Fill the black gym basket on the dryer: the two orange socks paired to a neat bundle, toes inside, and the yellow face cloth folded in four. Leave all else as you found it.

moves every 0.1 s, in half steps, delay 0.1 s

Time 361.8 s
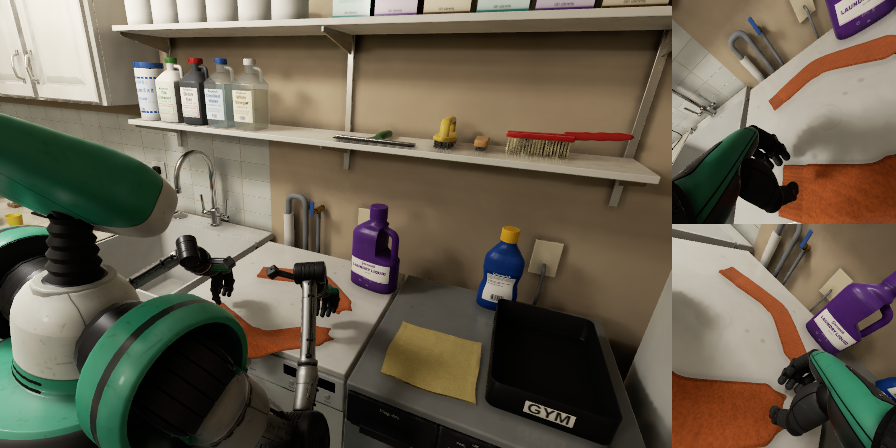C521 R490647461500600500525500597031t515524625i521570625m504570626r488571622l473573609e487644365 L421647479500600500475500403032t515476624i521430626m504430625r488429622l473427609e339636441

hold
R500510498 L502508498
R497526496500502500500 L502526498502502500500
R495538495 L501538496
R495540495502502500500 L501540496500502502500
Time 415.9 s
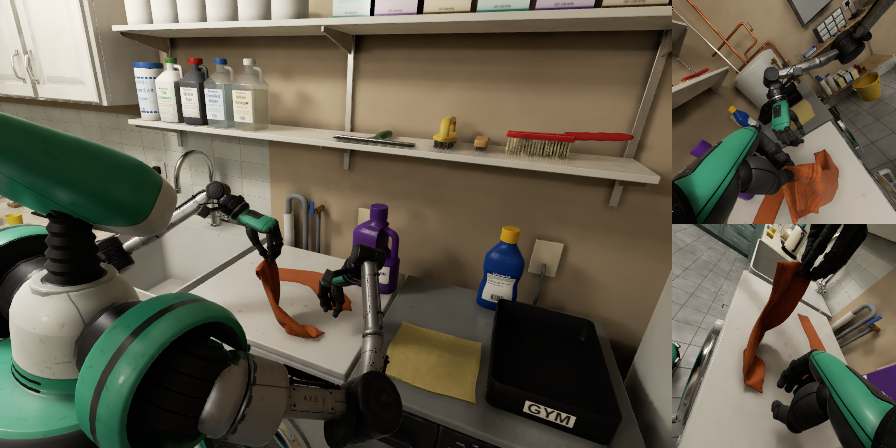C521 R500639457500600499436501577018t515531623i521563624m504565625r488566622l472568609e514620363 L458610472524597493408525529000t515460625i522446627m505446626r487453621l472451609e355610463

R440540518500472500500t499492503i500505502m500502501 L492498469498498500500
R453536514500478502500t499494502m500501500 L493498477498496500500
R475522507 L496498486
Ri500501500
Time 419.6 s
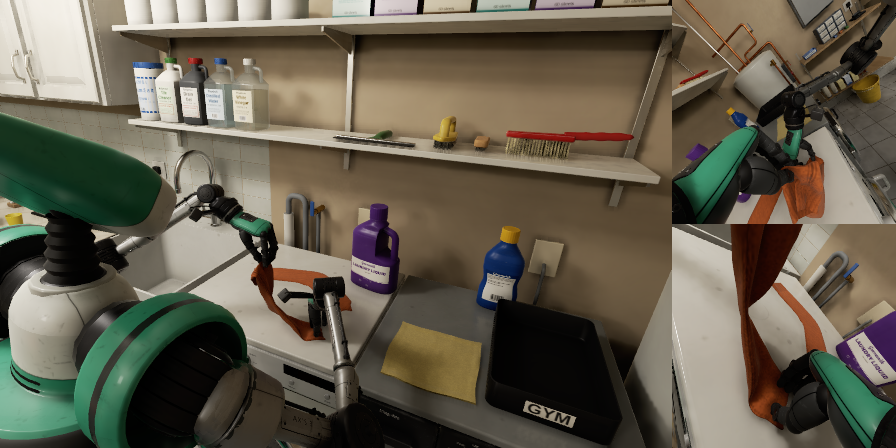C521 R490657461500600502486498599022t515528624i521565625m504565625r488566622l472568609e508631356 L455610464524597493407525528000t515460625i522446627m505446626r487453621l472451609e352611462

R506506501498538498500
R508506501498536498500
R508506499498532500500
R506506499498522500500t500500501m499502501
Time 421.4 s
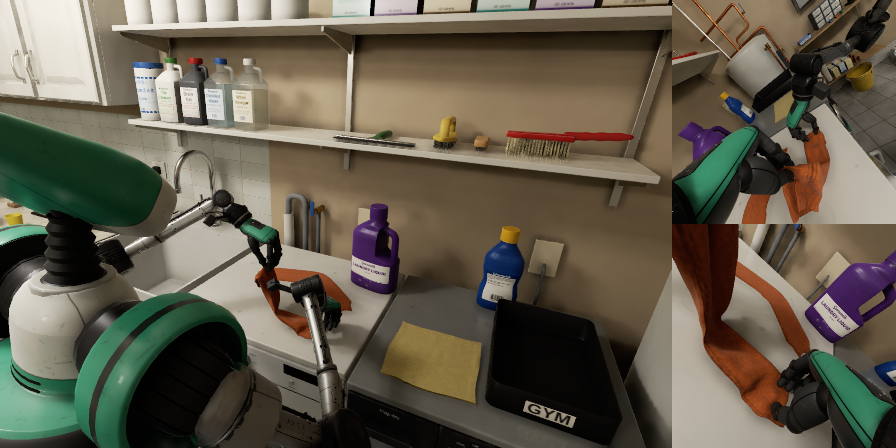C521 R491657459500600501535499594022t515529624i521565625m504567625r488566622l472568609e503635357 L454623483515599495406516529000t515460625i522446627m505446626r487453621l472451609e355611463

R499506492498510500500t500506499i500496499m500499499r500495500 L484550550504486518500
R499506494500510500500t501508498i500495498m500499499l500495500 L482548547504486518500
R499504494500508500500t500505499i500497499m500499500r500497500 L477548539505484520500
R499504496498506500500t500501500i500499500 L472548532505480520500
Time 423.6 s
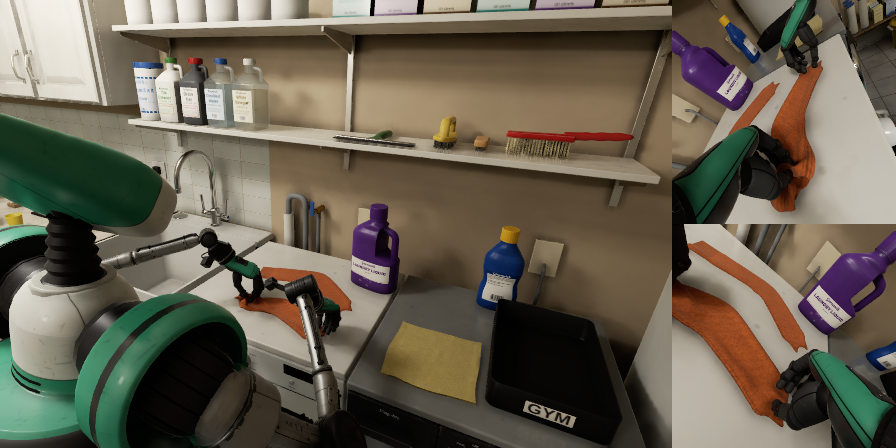C521 R491657458501600501544499590015t515532624i521562625m504564625r488558622l472560609e502637357 L436657493500600500400500493011t515463623i522438626m504435625r486436623l470433611e337616456

L494500501t500509500i499493499m500493500r502494499l501494499
L494500499
L494502499t500499500r500496500
L494502499
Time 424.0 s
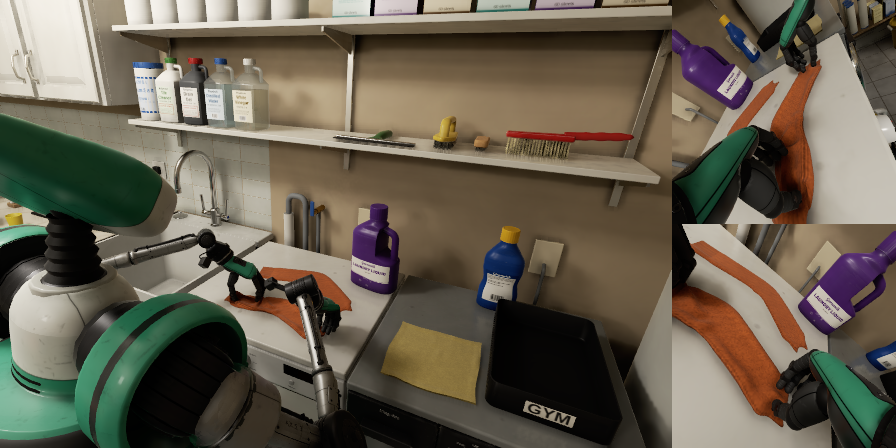C521 R491657458501600501544499590015t515532624i521562625m504564625r488558622l472560609e502637357 L434657493500600500400500493051t515487624i521420625m504420625r488423622l472419610e336616456

L494500499
L494500501
L494502501
L494504501
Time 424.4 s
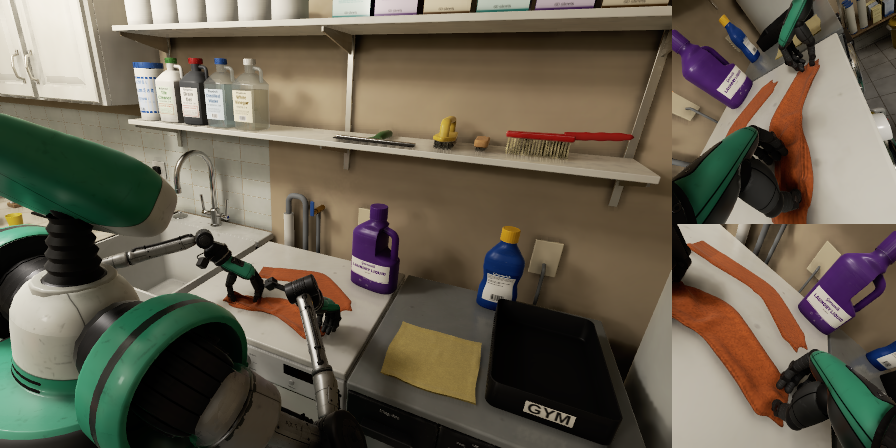C521 R491657458501600501544499590015t515532624i521562625m504564625r488558622l472560609e502637357 L433657493500600500400500493050t515486624i521420625m504421625r488420622l472418609e335616455

L494504499
L494504499
L492504499
L492502499
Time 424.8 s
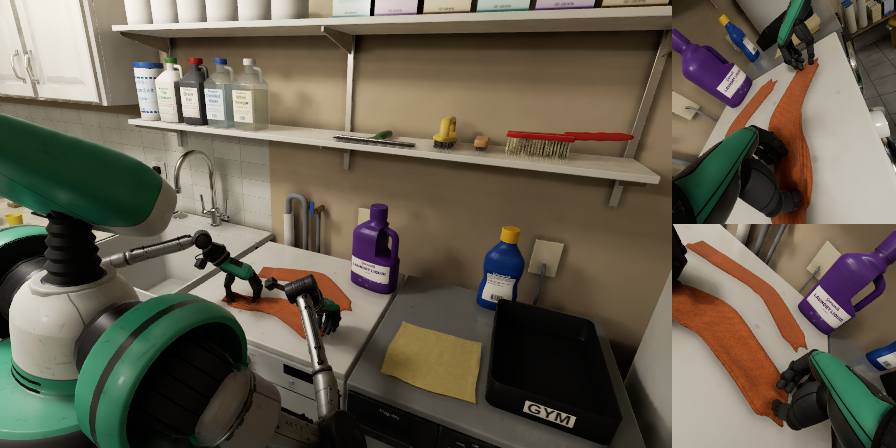C521 R491657458501600501544499590015t515532624i521562625m504564625r488558622l472560609e502637357 L432658493500600500400500493050t515485624i521420625m504421625r488420622l472418609e334616455

L494502499
hold
L498502500
hold
hold
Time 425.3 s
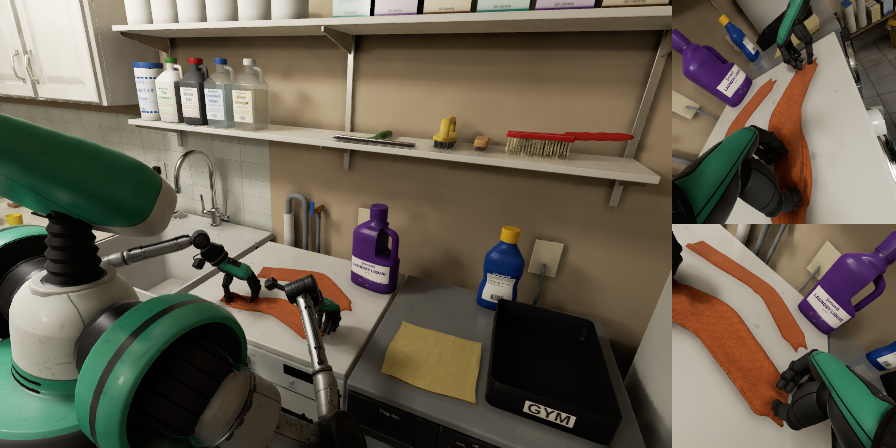C521 R491657458500600501544499590015t515532624i521562625m504564625r488558622l472560609e502637357 L430658493500600500400500493050t515485624i521420625m504420625r488420622l472418609e333615454

R500476500 L500474500t500498500i500503500m500503500r500503500l500502500
R503448504498498500500t500497500i500502500m500502500r500503500l500503500 L501446506500498500500t500495500i500505500m500505500r500505500l500504500
R511440523498484500500t500494500i500506500m500504500r500509500l500509500 L508438531500492498500i500505500m500505500r500505500l500504500
R520452544498470500500t500492500i500508500m500506500r500510500l499512500 L514450559498484498500t500496500i500505500m500505500r500505500l500505500
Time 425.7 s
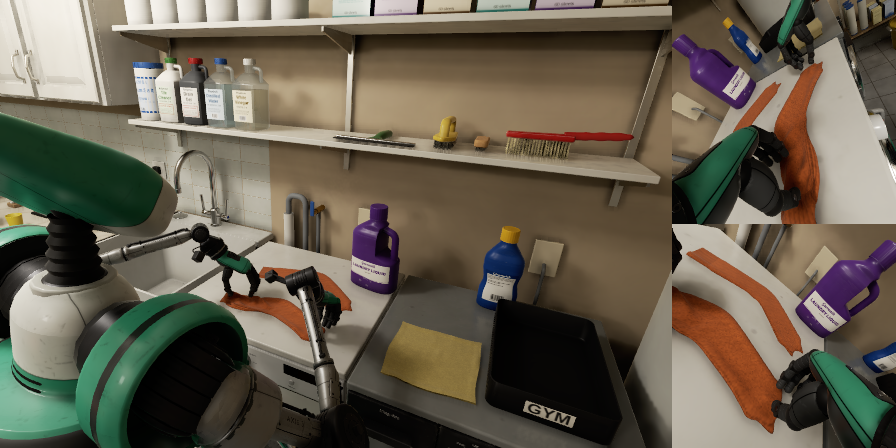C521 R491652458500600500543500590017t515531624i521562625m504565625r488559622l472561609e502635359 L430653493500600500400500493045t515483624i521423625m504423625r488423622l472420609e333614455

R528470561500458502500r500509500l500509500 L521470584498478500500t500496500i500505500m500505500r500504500l500505500
R532486570500450502500 L525486600500474500500r500503500
R534494574502446500500 L528494603500472500500t500493499i500504499m500502499
R534496574502446500500 L526496602502472500500t502478494i500512497m500506498
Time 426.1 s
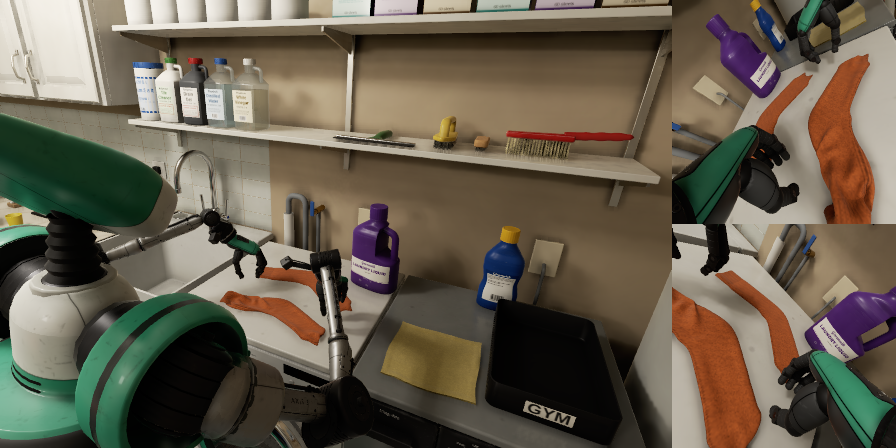C521 R497645472500600498511502599031t515524624i521570625m504571625r488570622l472572609e504628368 L435646512500600499403500476033t515478624i521429625m504430625r488429622l472427609e343612460

R534506574502450502500 L526504602502474500500t500498500i500501500m500501500
R534514572502456502500 L526512602502476500500t499506502i500496501m500498501
R528520563502464500500 L521518586502480500500
R520518548504474499500 L517518564504486499500
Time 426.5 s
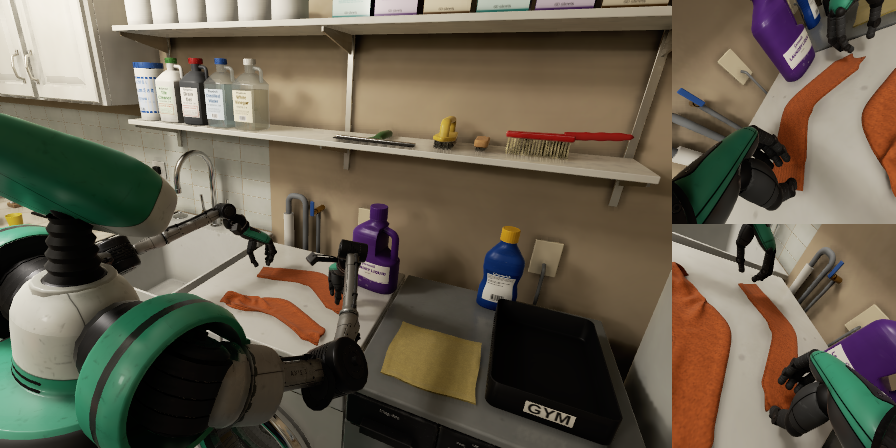C521 R504647487500600498477502597031t515524624i521570625m504571625r487570622l472572609e502618382 L440647533500600498409500459028t515473624i521431625m504430625r488429622l472427609e360609464

R511512525504486499500 L509512535504492499500t500502500
hold
hold
L498498500
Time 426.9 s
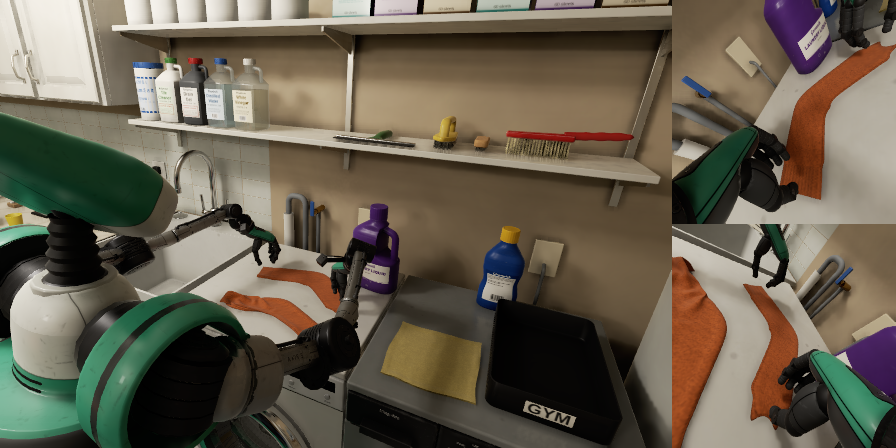C521 R506649492500600500468500595031t515524624i521570625m504571625r487570622l472572609e499613389 L442649539501600499411500455032t515476624i521430625m504429625r488429622l472427609e369606465

R500504500 L500502502
R502518502 L498518502
R502532502502498500500 L498532502502500498500
R502538500504496501500 L496540503504500497500
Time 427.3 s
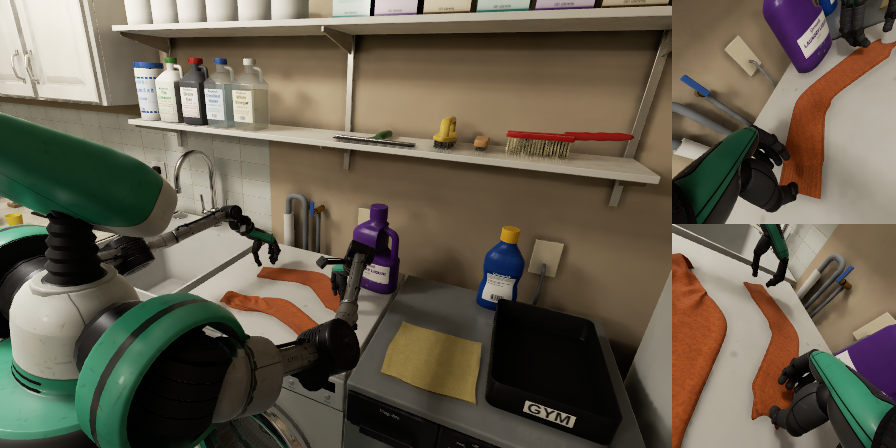C521 R506651492500600500468500595031t515524624i521570625m504571625r487570622l472572609e499613389 L442652540501600500411501455032t515477624i521430625m504429625r488429622l472427609e369606464

R504536499 L496538503
R502524500 L498526500502500498500
R500512500 L500514500
R500508498 L500506500
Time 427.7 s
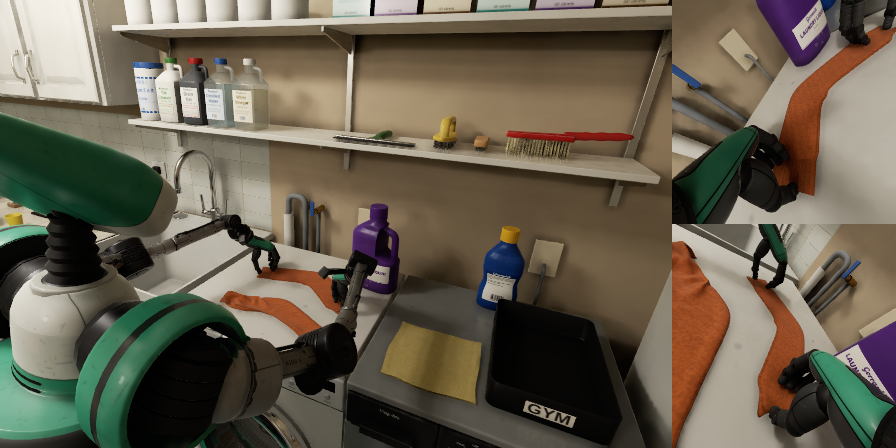C521 R507657492499600502466498594031t515523624i521570625m504570625r487570622l472572609e498615388 L441658540503600502411503455032t515477624i521430625m504429625r488429622l472427609e368609463

Ri500500501 L500508500
R500508500500498500500m500500501
hold
Ri500501500
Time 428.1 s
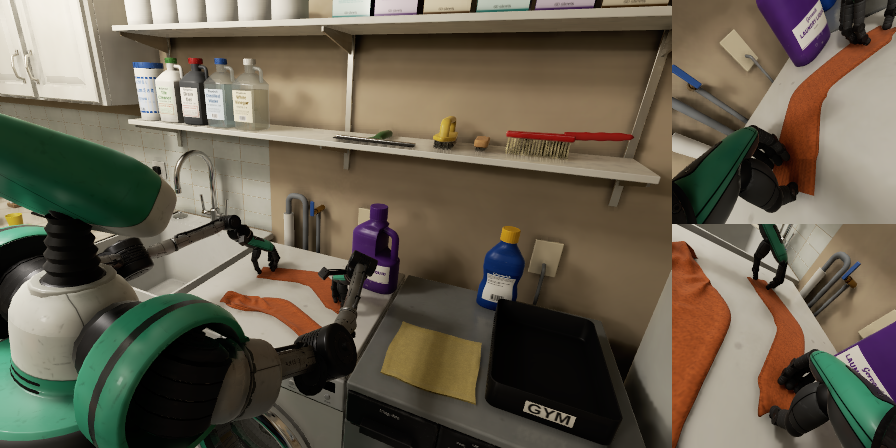C521 R507657492499600502466498594031t515524624i521570626m504570625r487570622l472572609e498615388 L441658540503600502411503455032t515476624i521430625m504429625r488429622l472427609e368609463

R500510500
Rt500499500 Lt501501500
hold
Rt500502500i500497500m500497500r500496500l500497500 L502508502t501498500i500502500m500503500r500503500l500503500
R498508502t500504500i500495500m500495500r500494500l500495500 L504508501t500496500i500504500m500505500r500505500l500505500
R499510504496500501500i500495500m500495500r500494500l500495500 L506508503i500504500m500505500r500505500l501505500
R497510506t500505500i500495500m500495500r500494500l500495500 L506508503t500496500i500504500m500505500r500505500l501506500
R497508506t500504500i500495500m500495500r500494500l500494500 L507508505i500504500m500505500r500505500l500506500
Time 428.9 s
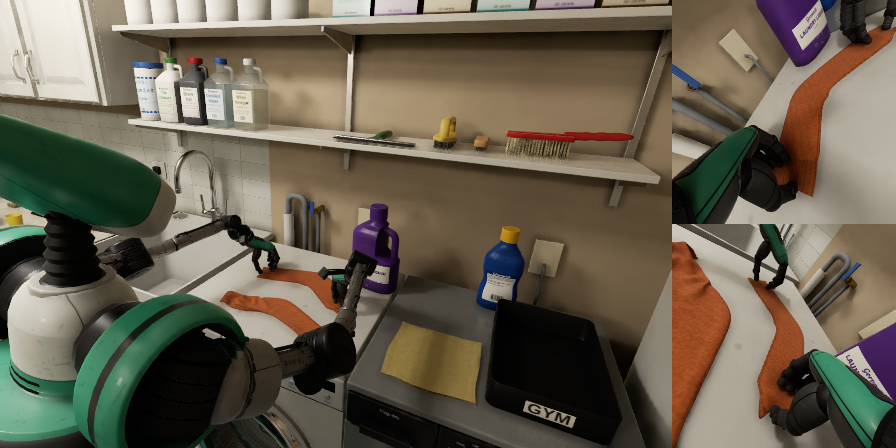C521 R507657492499600502466498594025t515525624i521566625m504566625r488565622l472568609e497615389 L442658540503600502411503455026t514474624i521433625m504434625r488433622l472431609e369609463

R499508506t500504500i500495500m500496500r500494500l501494500 L506508503t501497500i500504500m500505500r500505500l500505500
R499510506t500504500i500495500m500496500r500494500l501494500 L506508503t501497500i500504500m500505500r500505500l500505500
R499510506t500505500i500495500m500496500r500494500l500494500 L506508503t501496500i500504500m500505500r500505500l500506500
R499510506t500505500i500495500m500496501r500494499l500494500 L507508505i500505500m500506499r500505500l500506500
